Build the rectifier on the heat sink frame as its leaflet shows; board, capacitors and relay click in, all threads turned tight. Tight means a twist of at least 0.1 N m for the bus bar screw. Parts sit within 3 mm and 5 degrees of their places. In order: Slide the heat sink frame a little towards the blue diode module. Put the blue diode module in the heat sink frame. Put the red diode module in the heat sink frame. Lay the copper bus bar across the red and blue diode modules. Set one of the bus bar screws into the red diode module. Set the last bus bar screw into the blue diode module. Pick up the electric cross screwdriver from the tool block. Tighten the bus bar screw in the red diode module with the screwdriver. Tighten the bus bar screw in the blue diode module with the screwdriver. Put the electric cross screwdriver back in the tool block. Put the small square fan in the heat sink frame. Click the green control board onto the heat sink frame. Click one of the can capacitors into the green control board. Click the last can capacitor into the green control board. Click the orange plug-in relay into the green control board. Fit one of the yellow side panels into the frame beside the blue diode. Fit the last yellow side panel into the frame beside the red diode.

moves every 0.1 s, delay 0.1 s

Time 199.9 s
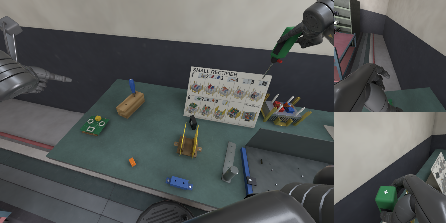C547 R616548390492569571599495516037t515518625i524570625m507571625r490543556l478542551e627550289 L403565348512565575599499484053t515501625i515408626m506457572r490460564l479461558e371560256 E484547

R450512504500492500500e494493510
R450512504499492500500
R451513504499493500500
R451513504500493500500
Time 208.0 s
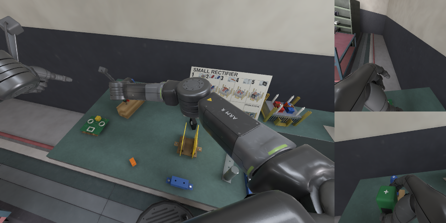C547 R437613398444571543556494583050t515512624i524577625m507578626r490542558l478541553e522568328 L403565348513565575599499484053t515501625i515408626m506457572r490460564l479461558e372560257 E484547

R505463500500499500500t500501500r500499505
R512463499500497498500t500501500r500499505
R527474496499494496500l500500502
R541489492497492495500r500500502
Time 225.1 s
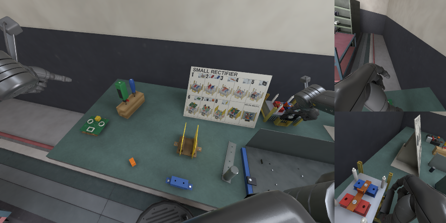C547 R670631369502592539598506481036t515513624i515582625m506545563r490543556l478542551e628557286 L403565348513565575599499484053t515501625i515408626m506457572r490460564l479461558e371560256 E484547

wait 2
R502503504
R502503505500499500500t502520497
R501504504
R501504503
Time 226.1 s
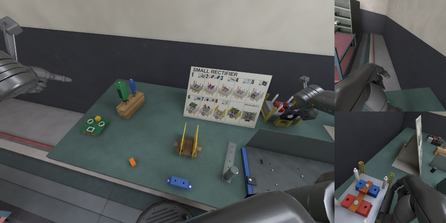C547 R671632370503592540598505482036t515513625i515582625m506545563r490543556l478542551e628557287 L403565348513565575599499484053t515501625i515408626m506457572r490460564l479461558e371560257 E484547

R502506502
R504505501
R504504501
R501504502499500498500
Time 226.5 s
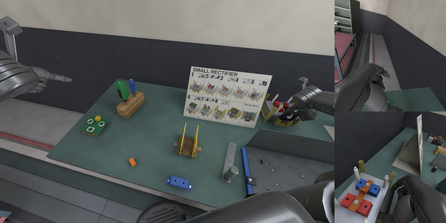C547 R671634370503592540598505482036t515513625i515582625m506545563r490543556l478542551e627557288 L403565348513565575599499484053t515501625i515408626m506457572r490460564l479461558e371560257 E484547

R499505503498499496500
R498506503497500496500
R498506503497500497500
R500504503498500498500
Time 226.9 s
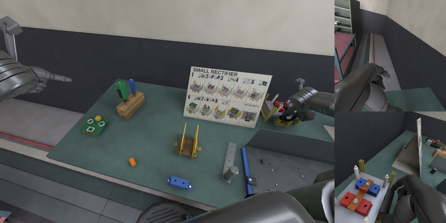C547 R671635371506593537598501482036t515512625i515582625m506545563r490543556l478542551e626558290 L403565348512565575599499484053t515501625i515408626m506457572r490460564l479461558e371560257 E484547

R501503502
hold
hold
R502505502499500501500
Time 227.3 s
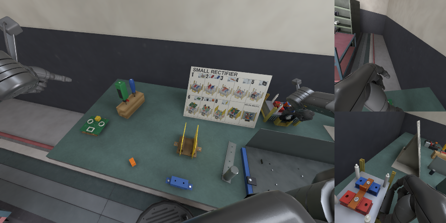C547 R670635371508593536598498482036t515512625i515582625m506545563r490543556l478542551e626558291 L403565348513565575599499484053t515501625i515408626m506457572r490460564l479461558e371560256 E484547

R502507503497500502500
R501509504496500502500
R501512504497500501500
R501516503498500501500
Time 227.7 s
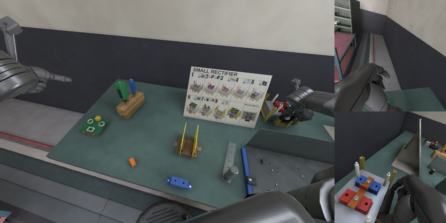C547 R670637371506594533598500482036t515513624i515582625m506545563r490543556l478542551e625558293 L403565348512565575599499484053t515501625i515408626m506457572r490460564l479461558e371560257 E484547

R501518502
R501516502499500500500
R501512502
R501507502
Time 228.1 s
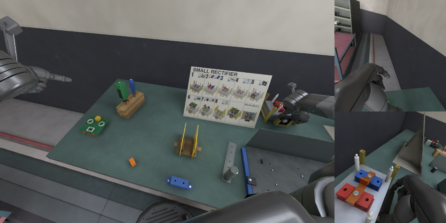C547 R670643371506595531598500482036t515513624i515582625m506545563r490543556l478542551e622560297 L403565348513565575599499484053t515501625i515408626m506457572r490460564l479461558e371560256 E484547

hold
hold
hold
Rt501510499i500489499 L499516507498501500500t500496500i500504500m500500502r500500502l500500502
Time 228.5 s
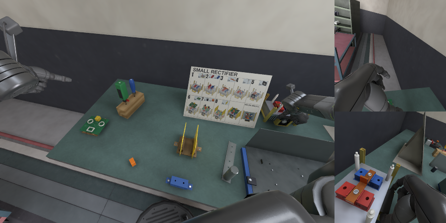C547 R670644371506595531598499482036t515513624i515582625m506545563r490543556l478542551e622561298 L403565348512565575599499484053t515501625i515408626m506457572r490460564l479461558e371560257 E484547

R501502502t499500500i500499500 L498532512497501501500t500491500i500510500
Rt500499500i500501500 L497543516496501501500t500490500i500511500
Rt500498500i500501500 L496547518496502501500t500490500i500511500
Rt500498500i500501500 L495549518496502501500t500490500i500505500
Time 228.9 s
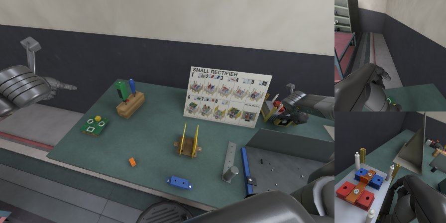C547 R670644371506595531598499482038t515511625i515584625m506545563r490543556l478542551e622561297 L401578353513568572598500482039t515492625i515418626m506457574r490460566l479461560e372564257 E484547

Rt500497500i500502500 L495549518495501501500t500491500i500505500
Rt500494500i500507500m500499504r500498503l500499503 L495549518495501501500t500502500i500502500r500500499l500500499
R502500502i500506500m500498507r500497504 L496548518495502501500t500503500i500504500m500500499
R502487502i500503500m500498507r500498506l501498506 L495549517495502501500t500497500i500502500m499500500
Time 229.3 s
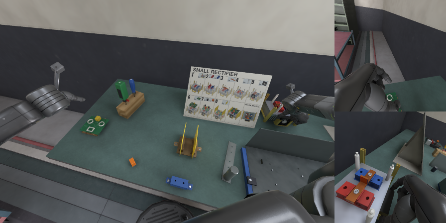C547 R670644371506595531598500482045t515506625i515589626m506544565r490542558l478541552e622561297 L399600360514573566598500480031t515486625i515424626m506457574r490460566l478461559e374571259 E484547

R502472501i500499500m500500506r500500504l500499504 L495549518496502502500t500497500m500500499
R502462501m500501504r500500503l500500503 L495549517496502502500t500497499i500502499
R498460502501499500500m500501503r500500502l500500502 L496549517495501501500t500497500i500501500m500500501r500500501l501500501
R485463503502496501500r500500502 L496550518495501501500t500497500m500500501
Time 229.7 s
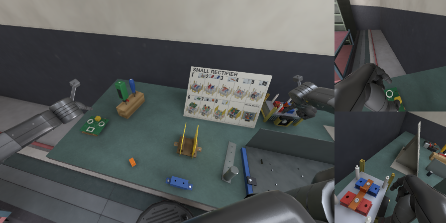C547 R670630371506595531598500482047t515504625i515589625m506543573r490541563l478540557e625557291 L397621367514578561597500477027t515483624i515427625m506457573r490460565l478461559e378578263 E484547

R472469504503493502500m500500501r500500502 L496548518496501501500i500499500
R461475505504490502500r500500502l501500501 L497540515497501501500
R454481505505488503500 L499530511498501501500
R451483505505488503500 L500517506
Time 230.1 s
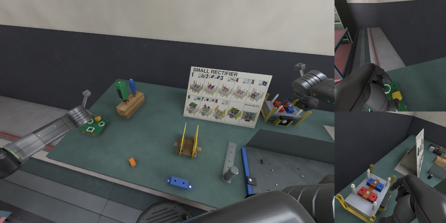C547 R656616372500593537600503494047t515504625i515589625m506544574r490540565l479540559e630556281 L395639373515582556597500475024t515481625i515426625m506457574r490460566l479461560e385585269 E484547

R452483505505488503500l500499501
R451483505505488503500
R453484505505488503500
R452484506505488503500
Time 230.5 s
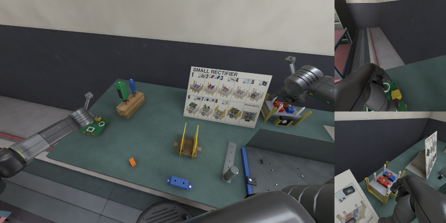C547 R634607374489590543599506512047t515504625i515589625m506544574r490540566l479539560e632557275 L395642373514582556597500475025t515481625i515426625m506457574r490460566l479461560e387587270 E484547

R452484505505488503500 L501502502
R452484505505488503500
R453483505505488503500
R452483506505488503500
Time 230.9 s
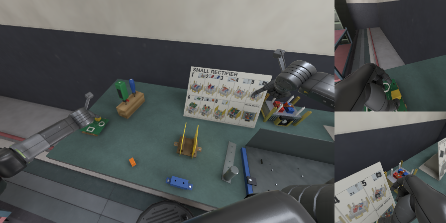C547 R612599375478586547595508530047t515504625i515589625m506544574r490540566l479539560e632557275 L395642374514582556597500475025t515481625i515426625m506457574r490460566l479461560e387587270 E484547

R452483506505488503500
R451483506505487503500
R452483505505487503500
R452483505505488503500
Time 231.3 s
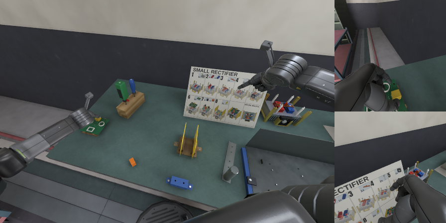C547 R590590377466581548587508548047t515504625i515589625m506544574r490540566l479539560e631556279 L395642374514582556597500475025t515481625i515426625m506457574r490460566l479461560e387587270 E484547

R452483506505488503500
R452483506505488503500
R452483506505488503500e492491516
R453483506505488503500e490489518
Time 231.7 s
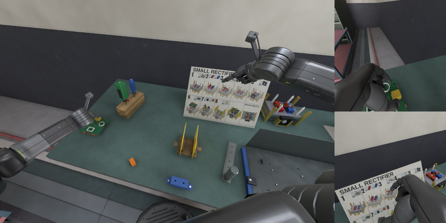C547 R568582378454575547577507563047t515504625i515589625m506544574r490540566l479539560e628554286 L395642374514582556597500475025t515481625i515426625m506457574r490460566l479461560e387587270 E484547

R452482506505488503500e490489519
R452483506505488503500e488489520
R452482506506488503500
R452482506506488503500
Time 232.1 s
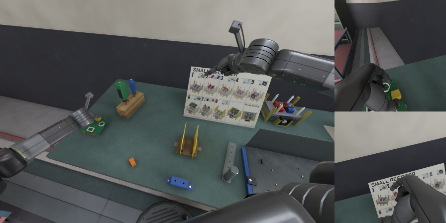C547 R546573380443570544564504577047t515504625i515589625m506544574r490540566l479539560e623549295 L395642373514582556597500475025t515481625i515426625m506457574r490460566l479461560e387587270 E484547

R454483506505488503500
R461487506504490502500
R470490504503492502500
R485495503
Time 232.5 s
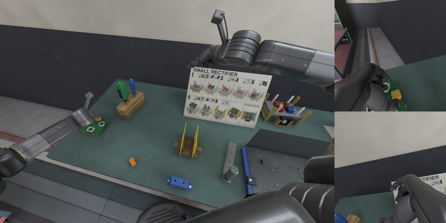C547 R527565382434565538551500586047t515504625i515589625m506544574r490540566l479539560e616545305 L395642373514582556597500475025t515481625i515426625m506457574r490460566l479461560e387587270 E484547

hold
hold
hold
hold
